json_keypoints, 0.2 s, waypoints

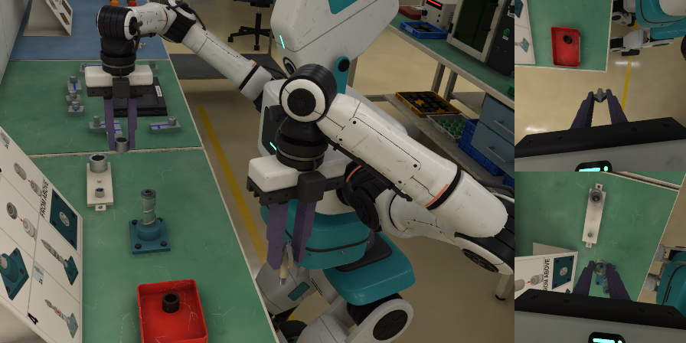R 452 -160 187, 0 -1 -100, -100 8 0, 30. L 306 345 240, -1 1 -100, -100 -8 1, 29. Base. Camera 631 879 747, -38 -77 -51, -92 39 9
{"right": {"points": [451.6, -158.9, 307.0, 476.8, -162.1, 187.1, 426.6, -158.2, 187.0]}, "left": {"points": [306.8, 344.5, 359.9, 281.6, 343.5, 240.0, 330.7, 347.4, 239.8]}, "base": [0.0, 0.0, 0.000]}

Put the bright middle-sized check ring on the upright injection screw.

{"right": {"points": [437.1, -107.2, 306.3, 447.3, -108.3, 186.4, 427.1, -106.7, 186.3]}, "left": {"points": [306.6, 344.7, 360.0, 295.9, 344.7, 240.0, 316.1, 346.3, 240.0]}}
